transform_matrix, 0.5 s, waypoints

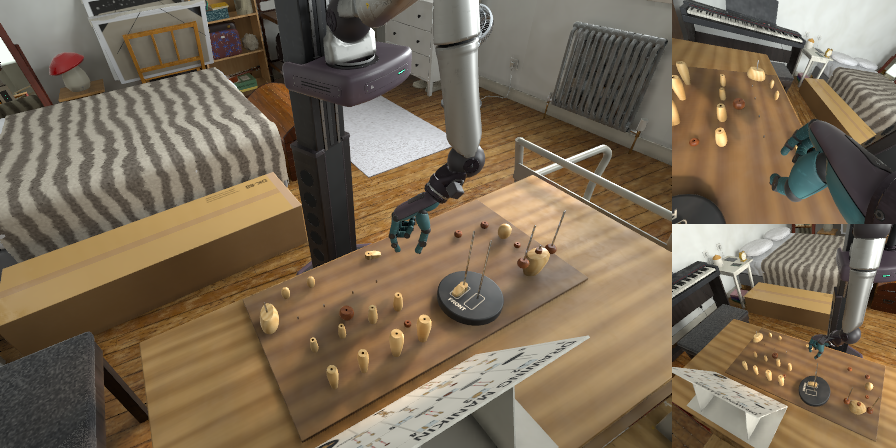R 404 -227 79, 17 -26 -95, -84 -54 0, 18, tips 15 24 124, 15 70 125, 6 43 74, -10 40 66, -21 39 60. Base. Camera 763 -793 721, -55 53 -64, 74 67 -8
matrix: 0.511 -0.842 0.172 0.404 -0.800 -0.539 -0.263 -0.227 0.314 -0.003 -0.949 0.079; gripper: 0.018; thumb: 0.015 0.024 0.124; index: 0.015 0.070 0.125; middle: 0.006 0.043 0.074; ring: -0.010 0.040 0.066; little: -0.021 0.039 0.060
base: 0.000 0.000 0.000

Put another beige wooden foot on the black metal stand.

matrix: -0.091 -0.996 -0.024 0.368 -0.956 0.094 -0.278 -0.220 0.279 -0.002 -0.960 0.081
